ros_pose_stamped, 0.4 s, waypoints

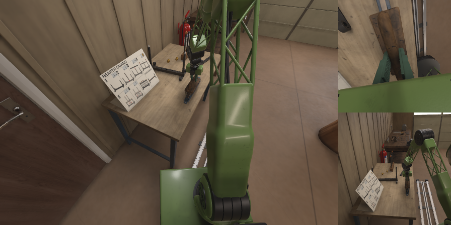R 815 -48 857, 7 -12 -99, -51 -86 7, 21. Base. Camera 15 190 1487, 62 -4 -78, -6 -100 0
pose: {position: {x: 0.8150, y: -0.0480, z: 0.8570}, orientation: {x: 0.963, y: -0.262, z: 0.047, w: 0.048}}
gripper: {position: 0.0212}
base: {forward: 0.0000, left: 0.0000, turn_left: 0.000}

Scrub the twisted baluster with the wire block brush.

pose: {position: {x: 0.8232, y: -0.0539, z: 0.8519}, orientation: {x: 0.963, y: -0.263, z: 0.045, w: 0.046}}
gripper: {position: 0.0000}
